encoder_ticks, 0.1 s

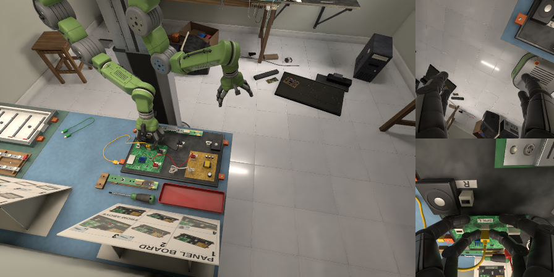R joints -62 -6 42 48 8 -91 1, 360 163 38, 35 -1 -94, -1 100 -1, 44, tips 18 -30 130, 18 30 131, -18 14 144, -18 -13 143. L joints 72 -19 27 111 43 -144 90, 126 525 175, -17 20 -96, 35 -90 -25, 126, tips 18 74 147, 18 -74 147, -18 -74 147, -18 74 147. Torso joints 814. Base. Camera 799 501 825, -55 -8 -83, -16 99 1
1344,1977,2531,2600,2141,1016,2064,44,18,-30,130,18,30,131,-18,14,144,-18,-13,143,2868,1836,2353,3315,2534,413,3074,126,18,74,147,18,-74,147,-18,-74,147,-18,74,147,814,0,0,2048

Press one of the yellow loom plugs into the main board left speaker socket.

1347,1980,2525,2595,2144,1020,2061,44,18,-30,130,18,30,130,-18,22,142,-18,-22,141,2868,1836,2353,3315,2535,412,3076,126,18,74,147,18,-74,147,-18,-74,147,-18,74,147,813,0,0,2048
